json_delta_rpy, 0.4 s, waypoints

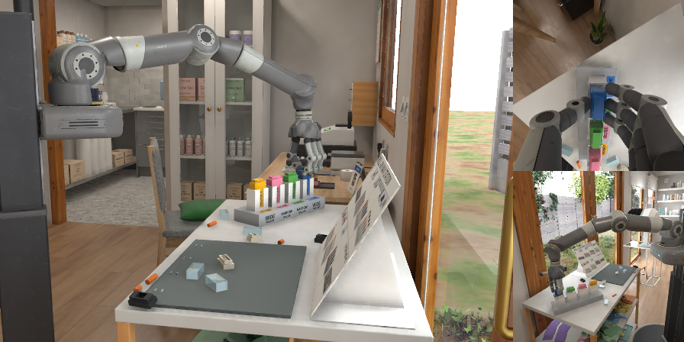R 810 79 140, 3 -4 -100, 39 -92 5, 21, tips 0 -24 175, 30 20 178, 0 20 178, -30 19 178. Base. Camera -69 -1455 438, 41 90 -17, 91 -41 1

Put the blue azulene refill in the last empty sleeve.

{"arm": {"position": {"x": 0.2, "y": 0.4, "z": -10.8}, "rotation": {"roll": 0.1, "pitch": -0.3, "yaw": 0.0}, "grip": 0.08, "thumb": {"thumb_x": 0.0, "thumb_y": -1.0, "thumb_z": 0.0}, "index": {"index_x": 0.0, "index_y": -1.0, "index_z": 0.0}, "middle": {"middle_x": 0.0, "middle_y": -1.0, "middle_z": -0.1}, "ring": {"ring_x": 0.0, "ring_y": -1.1, "ring_z": -0.1}}, "base": {"forward": 0.1, "left": 0.0, "turn_left": 0.0}}
